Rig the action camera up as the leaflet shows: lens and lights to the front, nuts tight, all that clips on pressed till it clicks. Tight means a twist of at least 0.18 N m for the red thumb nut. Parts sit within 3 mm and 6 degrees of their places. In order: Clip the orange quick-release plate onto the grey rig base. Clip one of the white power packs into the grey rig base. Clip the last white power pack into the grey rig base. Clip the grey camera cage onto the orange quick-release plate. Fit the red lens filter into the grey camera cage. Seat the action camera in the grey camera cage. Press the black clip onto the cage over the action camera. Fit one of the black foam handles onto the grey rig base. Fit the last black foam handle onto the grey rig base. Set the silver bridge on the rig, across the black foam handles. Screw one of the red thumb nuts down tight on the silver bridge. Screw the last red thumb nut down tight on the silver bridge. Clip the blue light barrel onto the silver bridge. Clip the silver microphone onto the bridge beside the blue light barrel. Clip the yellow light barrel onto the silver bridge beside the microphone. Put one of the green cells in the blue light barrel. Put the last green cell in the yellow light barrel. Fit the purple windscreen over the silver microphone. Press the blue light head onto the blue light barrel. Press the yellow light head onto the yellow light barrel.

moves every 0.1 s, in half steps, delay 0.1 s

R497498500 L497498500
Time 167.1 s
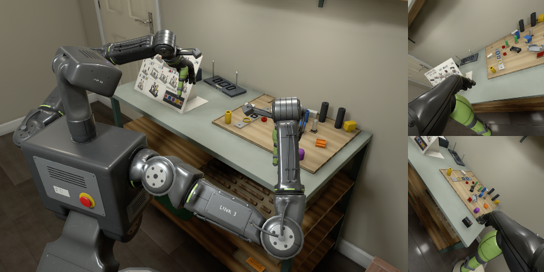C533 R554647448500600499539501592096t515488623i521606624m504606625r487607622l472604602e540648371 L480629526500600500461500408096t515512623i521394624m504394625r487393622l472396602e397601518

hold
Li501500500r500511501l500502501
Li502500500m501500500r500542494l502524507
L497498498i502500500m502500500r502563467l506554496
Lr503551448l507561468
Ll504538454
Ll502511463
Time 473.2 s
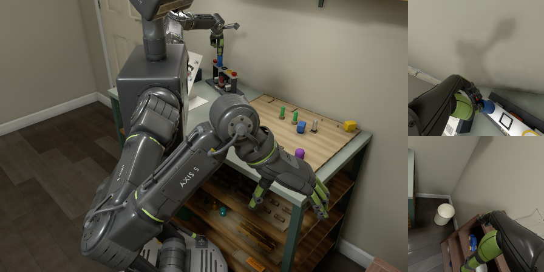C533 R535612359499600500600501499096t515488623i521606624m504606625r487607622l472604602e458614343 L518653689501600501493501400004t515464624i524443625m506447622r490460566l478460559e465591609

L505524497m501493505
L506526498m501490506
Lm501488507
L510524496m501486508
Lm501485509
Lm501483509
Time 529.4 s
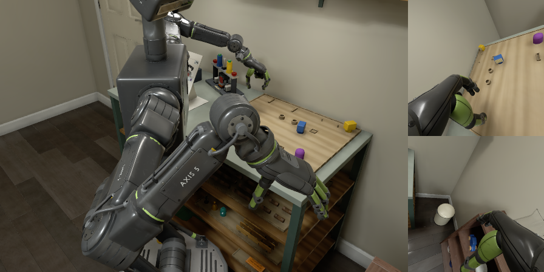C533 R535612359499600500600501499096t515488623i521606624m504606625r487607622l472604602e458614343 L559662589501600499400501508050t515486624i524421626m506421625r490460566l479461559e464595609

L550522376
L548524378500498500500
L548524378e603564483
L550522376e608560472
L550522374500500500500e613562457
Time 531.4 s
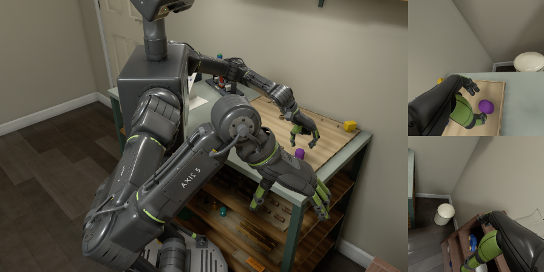C533 R535612359499600500600501499096t515488623i521606624m504606625r487607622l472604602e458614343 L591681508499600500400499507050t515486624i524421626m506421625r490460566l479461560e526632576

hold
hold
hold
L498514501
L498528501
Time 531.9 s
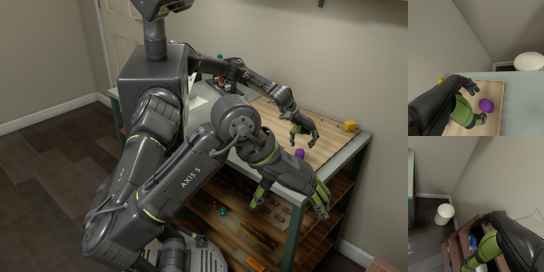C533 R535612359499600500600501499096t515488623i521606624m504606625r487607622l472604602e458614343 L590681508500600500400500507050t515486624i524421626m506421625r490460566l479461560e526632577

L497534502
L497532502
L497530502
L498526501t500494500i500506500m500506500
L499514503t500488500i500512500m500512500
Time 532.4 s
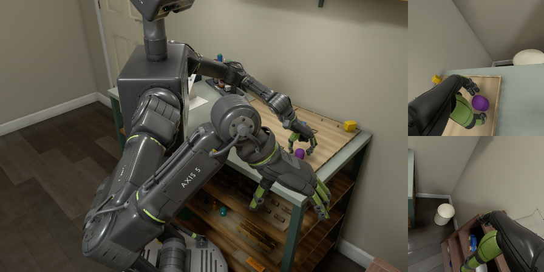C533 R535612359499600500600501499096t515488623i521606624m504606625r487607622l472604602e458614343 L590691508499600500400499507050t515486624i524421626m506421625r490460566l479461560e524636576

Lt500488500i500513500m500512500
L497500502t500491500i500506500m500506500
Lt500501500m500501500
L498498501t501487497i499507498m500507497r500500499l500500499
Lt502475491i498514495m500513494r500500497l501500497
Lt503469489i498516495m500515494
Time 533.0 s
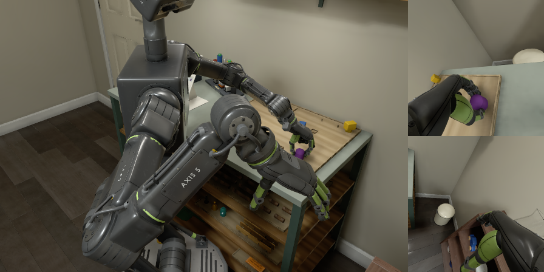C533 R535612359499600500600501499096t515488623i521606624m504606625r487607622l472604602e458614343 L590692508499600500400499507028t515476625i524432626m506432626r490460566l479461559e524637575

L499494503t502472490i498514496r500500497l501499497
L496470505i498515496m499515495r500500497l501500497
L493444516t502475491i498514496m499514495r500500497
L479440553500496500500t502478493i498512497m499512496r500500497l500500498
L464446593498492501500t502481494i498510497m500509496r500500497l500500498e451456576
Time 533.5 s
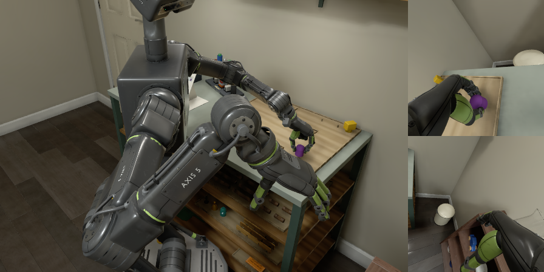C533 R535612359499600500600501499096t515488623i521606624m504606625r487607622l472604602e458614343 L590686510500600500400500507023t515473624i524435625m506434625r490460561l480461555e524634577

L453456617498490501500t502485496i499508498m500508498e431450586
L452460622500488500500t501488497i499507498m500506498r500499498l500499498e419450582
L450462624500488500500t501490497i499506498m500505498e409446576
L452464622500490500500t501491498i499504499r499499498
L452464622500490500500m500505498r499499499l500499499
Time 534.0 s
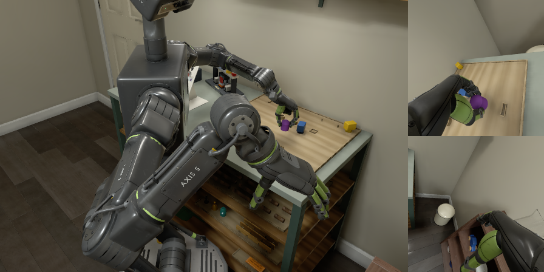C533 R535612359499600500600501499096t515488623i521606624m504606625r487607622l472604602e458615343 L577673543500600499400500497025t515474624i524435625m506434625r490459558l479460552e499618602

L452462620500490500500t501485496i499507498m500507497
L451462621501490502500t501481495i499509498m500508497r500498499
L451464621501490502500l500499500
L452462622500488500500t502479494i499510497m500510497
L452462622500490500500t502480495
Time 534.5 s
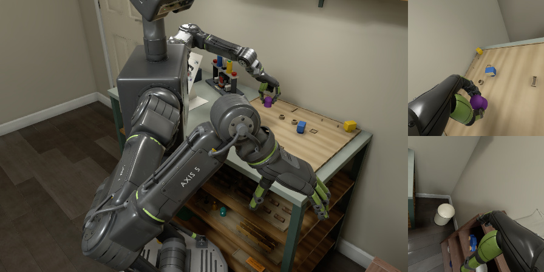C533 R535612359499600500600501499096t515488623i521606624m504606625r487607622l472604602e458614343 L565665572500600500401500488025t515474624i524435626m506434625r490457556l478459551e476603609

L453464620498490501500t502482495m499509497
L453464620498488501500i499508498e427458489
L452462622501488502500t501484496i499507498m500508497
L453464620501490502500t501486496m500507497
L453464620500490500500t501486497m500507498
